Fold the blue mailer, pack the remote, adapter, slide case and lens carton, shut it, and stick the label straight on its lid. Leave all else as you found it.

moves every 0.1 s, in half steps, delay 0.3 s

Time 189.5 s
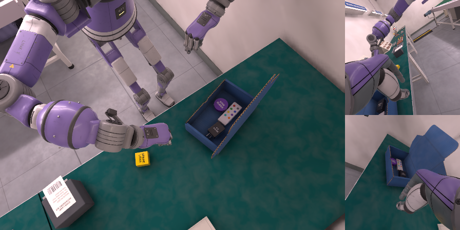C567 R471675300500600500596500529000t515536624i516557626m506543575r490541566e380615314 L500662381482597482569526568010t515471624i515435625m507457574r490460566e545622476

R481506490500504500500t500483500i499520500
R478508489500506500500t500482500i499519500
R474510487500506500500t500482500i499518500
R472510486500506500500t500486500i500514500
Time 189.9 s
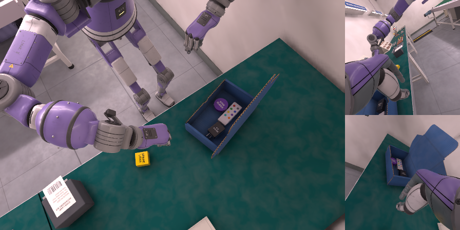C567 R469676300500600500596500528007t515531624i516561625m506544575r490541566e379615315 L500662381482597482569526568010t515471624i515435625m507457574r490460566e545622476

R469510485500506500500
R466510484500506500500t500496500
R465512483498508501500
R468512484498508501500
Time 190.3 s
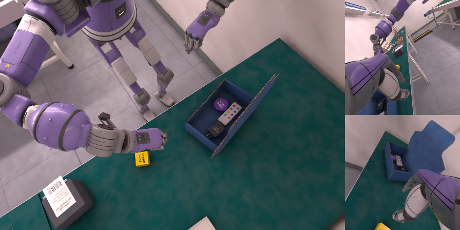C567 R464678297500600500597500524041t515509625i515585626m506544575r490541566e375616316 L500662381482597482569526568010t515471624i515435625m507457574r490460566e545622476

R472510486500506500500
R474508487500506500500
R477508488
R481508490500504500500
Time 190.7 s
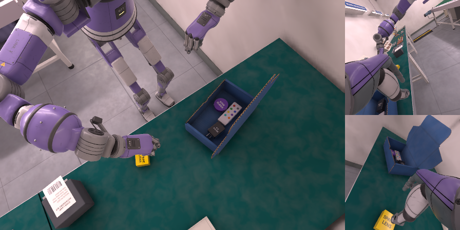C567 R457680293499600499598501518046t515505625i515588626m506544575r490541566e369616318 L500662381482597482569526568010t515471624i515435625m507457574r490460566e545622476

R483506491
R484504493501504502500
hold
R497502499
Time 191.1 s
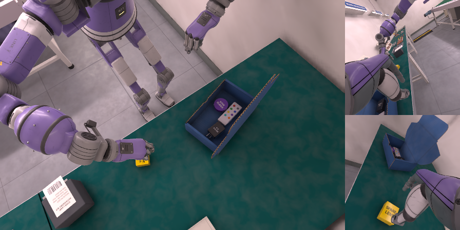C567 R452682291499600499599501515046t515505625i515588626m506544575r490541566e366616320 L500662381482597482569526568010t515471624i515435625m507457574r490460566e545622476

hold
hold
R498526501
R498552501
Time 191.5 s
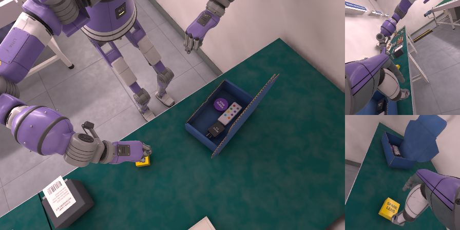C567 R449683290499600500599501513046t515505625i515588626m506544575r490541566e365616320 L500662381482597482569526568010t515471624i515435625m507457574r490460566e545622476

R498562501
R497562499e513514495
R497552499e513510495
R497540499
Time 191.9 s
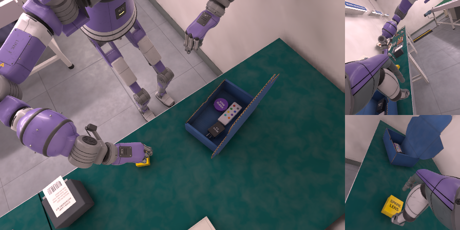C567 R449690290499600500599501513046t515505625i515588626m506544575r490541566e366618320 L500662381482597482569526568010t515471624i515435625m507457574r490460566e545622476

R498522501
hold
hold
Rt500502500i500498500
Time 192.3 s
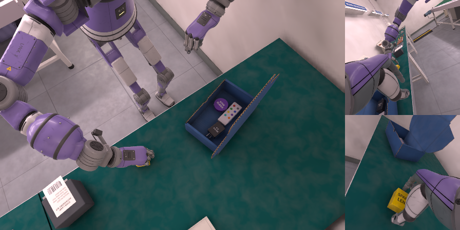C567 R449701290499600500599501513046t515505625i515588626m506544575r490541566e369621319 L500662381482597482569526568010t515471624i515435625m507457574r490460566e545622476

Rt500504500i500496500
Rt500504500i500496500
Rt500504500i500496500
Rt500503500i500496500
Rt500503500i500496500
Rt500503500i500495500
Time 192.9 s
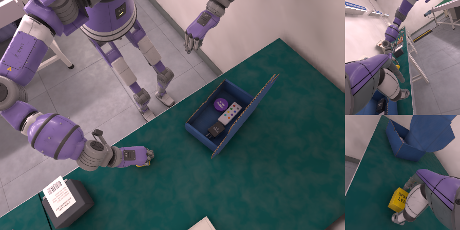C567 R449701290499600500599501513041t515509625i515584626m506544575r490541566e369621319 L500662381482597482569526568010t515471624i515435625m507457574r490460566e545622476

Rt500503500i500495500
Rt500503500i500495500
Rt500504500i500495500
Rt500504500i499495500
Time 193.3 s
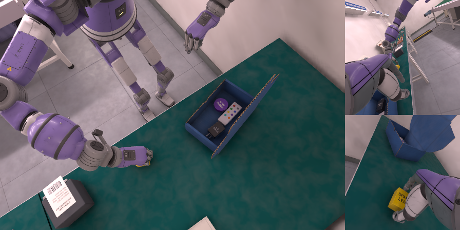C567 R449701290499600500599501513034t515512625i515579626m506544575r490541566e369621319 L500662381482597482569526568010t515471624i515435625m507457574r490460566e545622476

Rt500499500i499499500
Rt501508499i501491498m500500499r500500499
Rt501517497i502483496m501500497r500500497
Rt502524495i503477494
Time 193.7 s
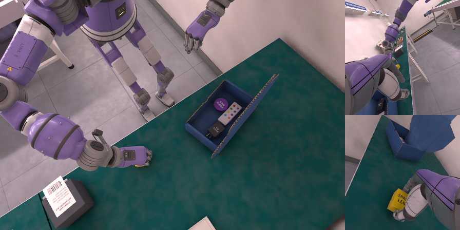C567 R449701290499600500599501513030t515515625i515575626m506543575r490541566e369621319 L500662381482597482569526568010t515471624i515435625m507457574r490460566e545622476

Rm500500497r500500497
Rt502524495i503477494m500500497r500500497
Rm500500497
Rm500500497r500500497
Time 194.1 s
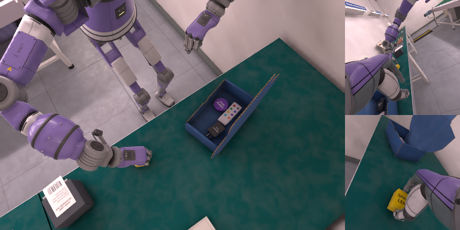C567 R449701290499600500599501513027t515517624i515573625m507543572r490541563e369621319 L500662381482597482569526568010t515471624i515435625m507457574r490460566e545622476

R500496500
R502472499m500500497r500501497
R503444501
R507422505499498498500m500500497r500501498
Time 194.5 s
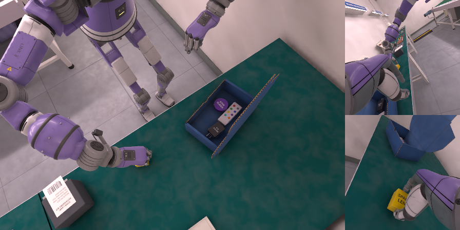C567 R449701290499600500599501513027t515517624i516573625m506544568r490541559e369621319 L500662381482597482569526568010t515471624i515435625m507457574r490460566e545622476

R518416513500496500500
R551434531500490500500
R583460550500484500500m500501499r500501499e549490477
R604472563500480500500
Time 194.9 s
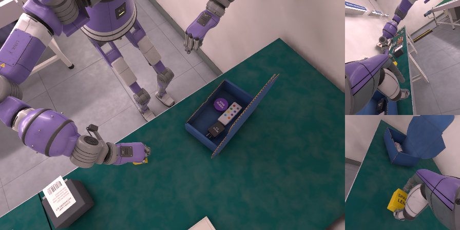C567 R450688291499600499599501514027t515517624i516573625m506544565r490542557e366618320 L500662381482597482569526568010t515471624i515435625m507457574r490460566e545622476

R608476566500478500500
R604472568502478499500
R608466570502478499500e594490480
R608474566500478500500e606488485
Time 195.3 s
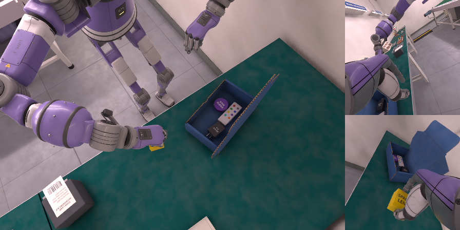C567 R468679302499600499596501526027t515517624i516573625m506544563r490543556e375616316 L500662381482597482569526568010t515471624i515435625m507457574r490460566e545622476

R606488558500478500500
R603506550500478500500
R596518541499478498500
R578522530499482498500
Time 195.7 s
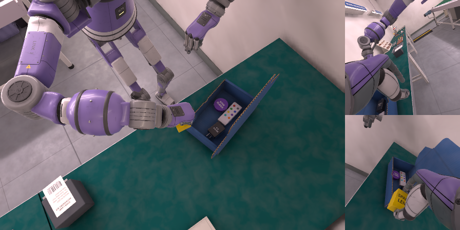C567 R492673317499600499590501543027t515517624i516573625m506544563r490543556e396614312 L500662381482597482569526568010t515471624i515435625m507457574r490460566e545622476

R557518521500486500500e566510516
R529510511
R509502504499498498500
hold
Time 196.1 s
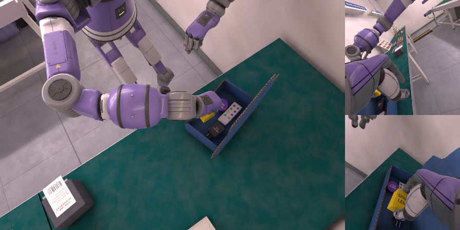C567 R511676325499600499583501556027t515517624i516573625m506544563r490543556e418618314 L500662381482597482569526568010t515471624i515435625m507457574r490460566e545622476

hold
hold
hold
R499534498
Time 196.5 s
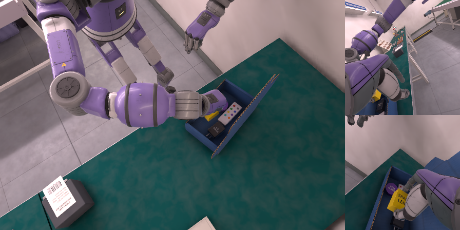C567 R513677326499600499582501558027t515517624i516573625m506544563r490543556e423619315 L500662381482597482569526568010t515471624i515435625m507457574r490460566e545622476

R498566497
R499580498
R500578500
R498568501e510532510
R500548500t501518497i501482496e509520509
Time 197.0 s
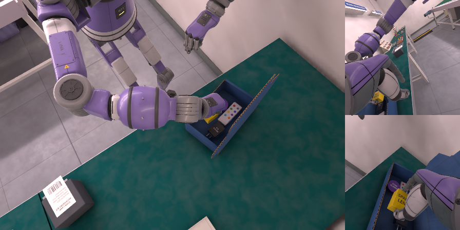C567 R513684326499600499582501557027t515517624i516573625m506544563r490543556e423623316 L500662381482597482569526568010t515471624i515435625m507457574r490460566e545622476

R500526500t500506499i500494499e505512504
R500510500t500499500i500501500e501504502
Rt500499500i501501500
Rt500499500i501501500
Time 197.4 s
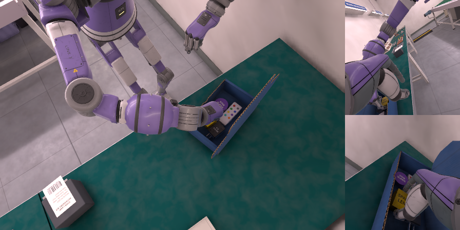C567 R513699326499600499582501557028t515517624i516573625m506544563r490543556e425630318 L500662381482597482569526568010t515471624i515435625m507457574r490460566e545622476

Rt500498500i500502500
Rt500495500i500506500m500500502r500499502
Rt500495500i499507500m500499506r500499505
Rt500498500m500500506r500499505
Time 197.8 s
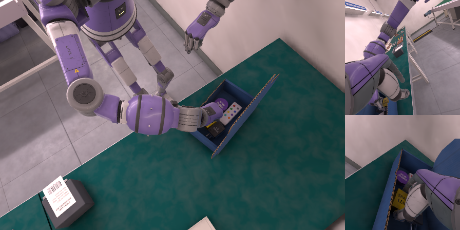C567 R513700326499600499582501557031t515514624i516576625m506544563r490543556e425631319 L500662381482597482569526568010t515471624i515435625m507457574r490460566e545622476

Rm500500506r500499506
Rm500500505r500499505
Rr500499504
Rm500500502
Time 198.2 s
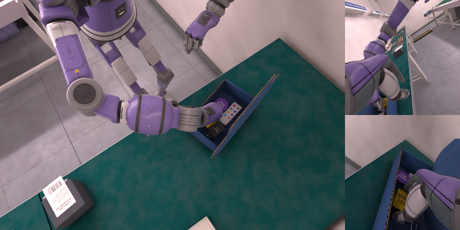C567 R513700326499600499582501557039t515510624i515582625m506544568r490542560e425631319 L500662381482597482569526568010t515471624i515435625m507457574r490460566e545622476

Rm500500501
Rr500500501
R500496500t500503500i500497500 L502498499500498500500t500503500i499497500
R500474500t500508500i500491500 L512492493500488500500t500505500i499495500
R500446500t500501500i500499500 L526482485500474500500t500505500i500495500
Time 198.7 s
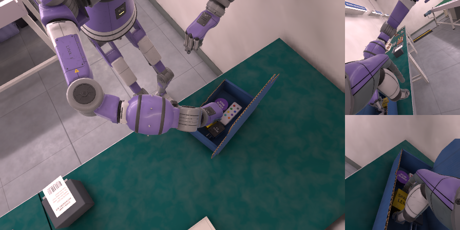C567 R513700326499600499582501557038t515510624i515583625m506544574r490540565e425631319 L500662381482597482569526568010t515471624i515435625m507457574r490460566e545622476

R500422500t501507499i501493499m500500499r500500499 L538474479500462500500
R499408498502502499500t500501500i500497500m500500501r500499500e488450486 L546470472500454500500
R498404492501514497500t500504500i500496500m500500501r500499500 L553466468500448500500
R493408488500528496500t500503500i500497500r500500501 L557462466500444500500
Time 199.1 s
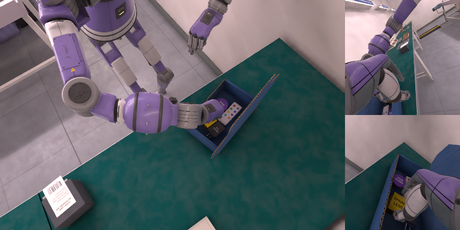C567 R513692326499600499582501557032t515514624i515578625m506544574r490540566e424628317 L504660379484597480559526577017t515476624i515431625m507457574r490460566e545621477

R489416481500542491500t500504500 L557460463502440499500
R489428476500550488500t500505500i500495500m500500499r500501500 L556460464502440499500
R490432474502554487500t500513498i501487498m500500497r500500497e452446492 L557460463499440498500
R490432474500556488500t500501500i500499500m499500500r500500499e454448496 L559460462499440498500
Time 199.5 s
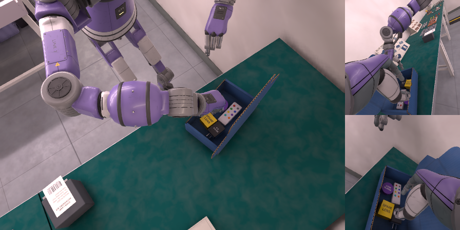C567 R512671324502600499589499545024t515519624i515573625m506544574r490540566e419617314 L517652372493597476524525594018t515476624i515430625m507457574r490460566e545617478

R488432475500558488500i500504501m500500501r500500501e461456499 L559462462501440497500
R489434476500558488500t500494501i499507501e469462501 L559462462501442497500
R488432475500556488500r500500501 L559460462501442497500e506476433
R489432476500556488500 L558460461502442499500
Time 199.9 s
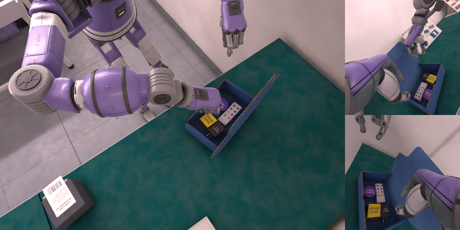C567 R510656318510599496599490505014t515526624i516567625m506544573r490540565e408606312 L530644364504597476482525595018t515476624i515430625m507457574r490460566e547615471

R494432476499556487500 L559460454499446498500
R503438476499552487500 L556464444497456495500
R529446477498542488500 L548468439496470493500
R556454478494532490500 L542470435496482493500e488482433
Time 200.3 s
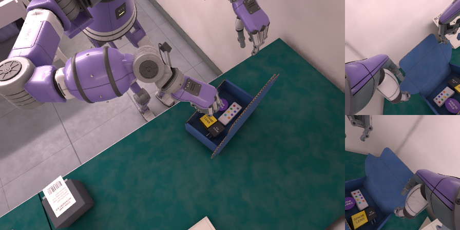C567 R508641313517598490591481464021t515522624i515571625m506544574r490540566e403598313 L543635356513597480443524579018t515476624i515430625m507457574r490460566e548610457

R573466482492520490500 L533480448497490495500e489484451
R575474486492512490500 L524486461497494495500
R560482489494508494500e554488516 L512492480
R542490493495504496500
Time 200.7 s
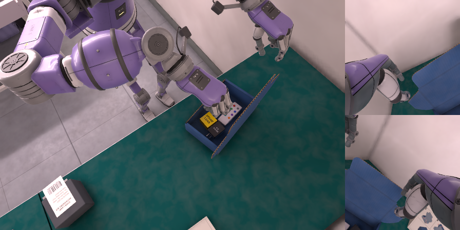C567 R516630307522596482575472440021t515522624i515572625m506544574r490540566e410594314 L554628343521596480430529565018t515476624i515430625m507457574r490460566e546607441

R523494496
R508500498499500498500
hold
hold
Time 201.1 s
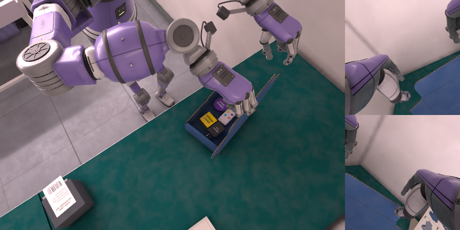C567 R528626305525594477571466438021t515522624i515572625m506544574r490540566e423592317 L556626339523595480429531564018t515476624i515430625m507457574r490460566e545606437

R503516501t500503500i500498500
R503530498t500505500i500496500
R503540498t500505500i500496500
R503540498t500504500i500496500
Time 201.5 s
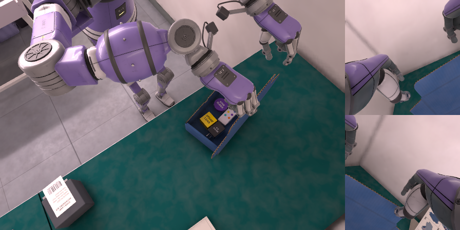C567 R528626305526594477570466438021t515522624i515571625m506544574r490540566e424592317 L556626339523595480429531564018t515476624i515430625m507457574r490460566e545606437

R503536498t500504500i500496500
R503528498t500504500i500496500
R502516499t500504500i500495500
Rt499504500i500495500
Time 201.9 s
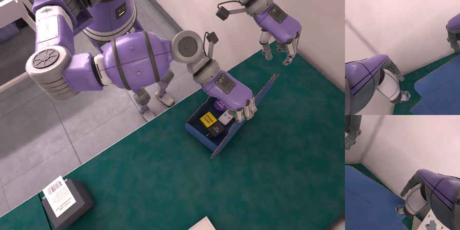C567 R529635304526594477570466438013t515527624i515567625m506544574r490540566e425596317 L556626339523595480429531564018t515476624i515430625m507457574r490460566e545606437

Rt499504500i500495500
Rt500504500i501495500
Rt500504500i500495500
Rt500504500i500495500
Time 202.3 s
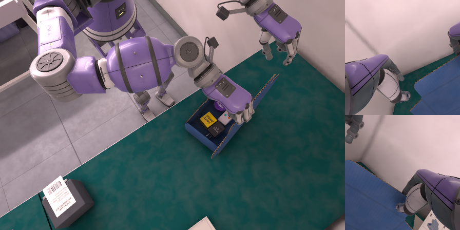C567 R530638304526594477570466438005t515532624i515561625m506544574r490540566e425598317 L556626339523595480429531564018t515476624i515430625m507457574r490460566e545606437

Rt500504500i501495500
Rt500504500i501494500
Rt500504500i500498500
Rt501506498i501493497r500500499
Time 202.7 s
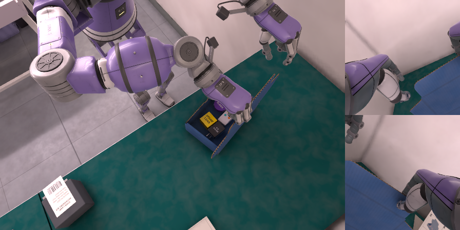C567 R530638304526594477570466438000t515537624i516556626m506544574r490540566e425598317 L556626339523595480429531564018t515476624i515430625m507457574r490460566e545606437

Rt501513495i502487495m500500497r500500497
Rt502519492i503483492
Rt502521492i502487494m500500497r500500497
R498502501496502497500m500500497r500500497
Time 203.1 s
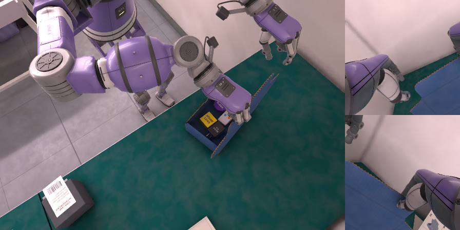C567 R530638304526594477570466438000t515537625i516553626m506544574r490540566e425598317 L556626339523595480429531564018t515476624i515430625m507457574r490460566e545606437

R488502511489502488500t502518493i503486494m500500497r500500497
R474504524479500479500e466512489 L497500499
R467510527473500472500t502516494i503484493m500500497r500500497 L483502494496500497500
R470518528470498466500 L467504486494500494500
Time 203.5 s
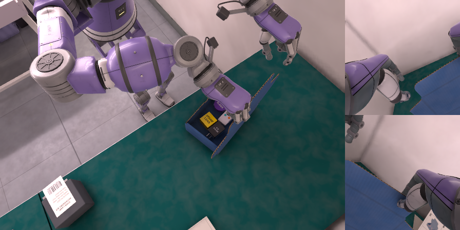C567 R529638305527593475569463438000t515539624i516552625m506544570r490540562e425599316 L556626339523595480429531564018t515476624i515430625m507457574r490460566e545606437

R473526526469498465500m500500497r500501497 L463510475
R478530522470500466500e488558495 L467508466
R483540519471500468500i496484492m500500497e497560499 L474518469
R486546517469500469500i496482492m500501498r500501499e502568503 L482528476
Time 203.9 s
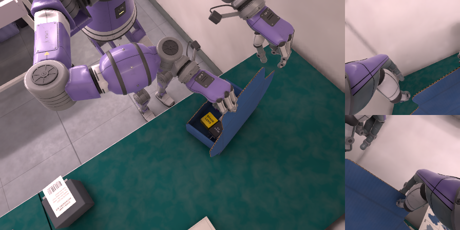C567 R523639310547578458558437448000t518539624i523552626m507544566r490540558e418605314 L551627337525594477430534563018t515476624i515430625m507457574r490460566e545606435

R491552512469500469500t500512495e509570509 L490540483
R495556503471500473500e514566513 L497554490
R498560497474500473500t504508497i503480492r500501499e518562515 L499560494
R501556493478500478500t503505498i503484494 L502556495
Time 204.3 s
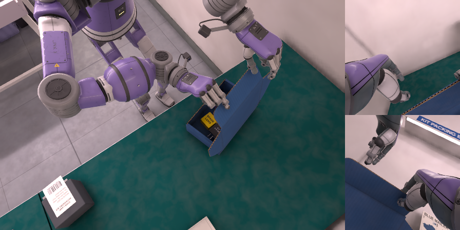C567 R519643314564552443538415465000t515544622i519556626m507544563r490542557e416618313 L546631331526594477430534563018t515476624i515430625m507457574r490460566e542608428

R503542496486500487500t500502499i499494498r499500500 L503548496
R503524501t497502499i495501500r500499501 L503534498
R492516507t498502499i498501500 L503522501
R479512516502502503500 L500516500
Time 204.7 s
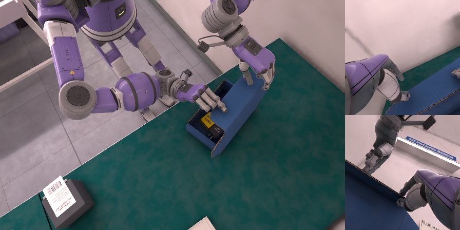C567 R519651314572527437520404481000t517542623i520557627m507545563r490543556e419630316 L546644330525594478430534563018t515476624i515430625m507457574r490460566e542614427

R466506526504502507500t500502499i499499499 L502516499
R459498530509500511500t500501499e472488490 L503520498t501498500i500502500e500502500
R450492505512500514500t500493500i499507499m500500502r500499502e453474485 L505528497e500506500
R445486471512500514500t500483501i499512499m500500504r500499505e430462482 L505530497t501494499i501507499m500500498r500500498e498512501
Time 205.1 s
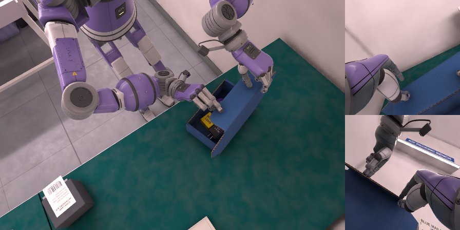C567 R517654316572527436520404482000t514541623i516560627m507545563r490542556e418633317 L546647330525594477430534563017t515475624i515430625m507457574r490460566e542617428

R443486451513500516500t500478502i499515499m500499504r500499505e416456485 L506534494t501490498i501512497m500500497r500500497e499516498
R444486444513498516500m500497505r500499506e410454491 L506534494i501511497m500500497r500500497e497516499
R451488436512496514500m500498505r500500505e409456498 L506532494t502490497i502514496m500500497r500500497e497514499
R460490428512494514500t501497500m500500506e415458504 L506524494t501495499i501509498m500500497r500500497
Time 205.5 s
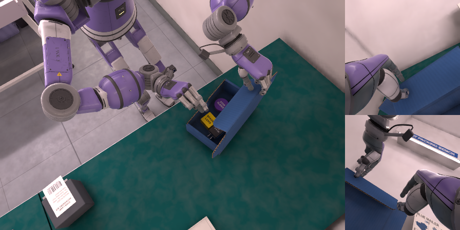C567 R504652316568540439530408473010t514531623i515567626m507545566r490541560e408628314 L546651329525594477430534563008t515468623i516434625m507457573r490460565e542617428

R474494425511492512500e433466507 L504518495t501499500i501506499m500500497r500500497
R486494421510492510500e449472508 L504514495t501499500i501506498m500500497r500499497
R506494421508494510500t500499500e479478503 L505512497t501496500i501510497m500500497
R525496426506494506500e510486497 Li501509498
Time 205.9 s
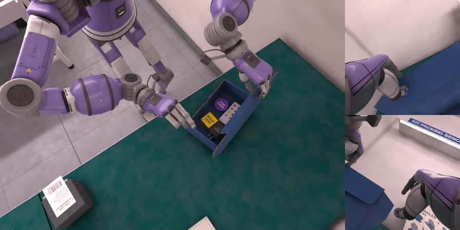C567 R494651302565553446541415467025t515519624i514575625m507543573r490541566e389618313 L548655328526594477430534563000t515461621i516439624m507457568r490460561e542620427

R540496428505496504500e528488493 L497512504t500499500i500502500m500500501r500501501
R546500435503496505500e544494492 L491514509t500501499i500499500m500500502
R553512448502498503500e552502491 L491514509t500503500i500499500
R552526462e558514493 L494514506t500501500i501503499
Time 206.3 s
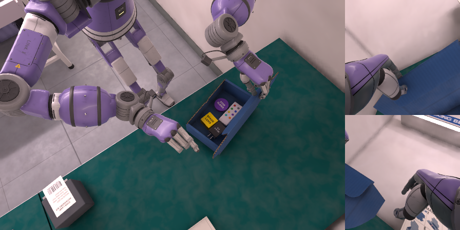C567 R497650285565559452547419464026t515519624i514575625m507543574r490541566e384613313 L548655328526594477430534563000t515460621i516439624m507457565r490459558e542620427

R548530476501500502500 L496508505t500501500i501503499
R538524486 L497504504t500503501i500501499
R519516494 L496502505t500513503i500494500m500500502r500500502
R506506499 L496496505i500498500m500500503r500500503
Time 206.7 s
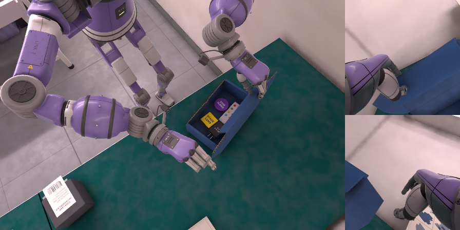C567 R506652275564562454550421464026t515519624i514575625m507543574r490541566e394614312 L546656329526594477430534563001t515461620i516434625m507457567r490460559e542621428

L496484505t500519503i500492500m499500504r500500504
L497472504t501514502i500496500m499500504r500500503
L497464504t501518501i500490500r500500503
L499456503t501514500i500495500m500500502e502474499
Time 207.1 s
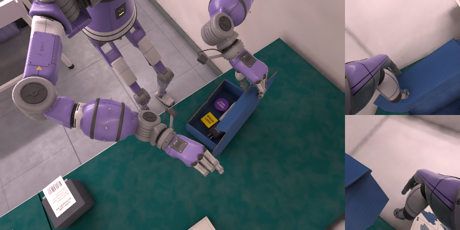C567 R511656273564562454550422464026t515519624i514575625m507543574r490541566e400616312 L545655330525594477430534563015t515473623i516429625m507457570r490460562e542621428

L498450501i499498500e502470499
L503454505499500498500t500497500i500503500m500500501r500500501e503474505
L524468523493502492500t500493500i500504500
L549484543486504487500t499493500
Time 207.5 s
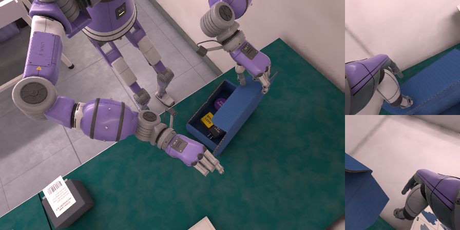C567 R511656273564562454550421464026t515519624i514575625m507543574r490541566e400616312 L545647331525594477430534563039t516492624i516420625m506457573r490460565e542617429

L564496558484504484500t500495500
L568500565480504481500t500496500e520518601
L568510570475506475500t500496500e513524614
L565522571471508473500t500498500i500502500e502534615
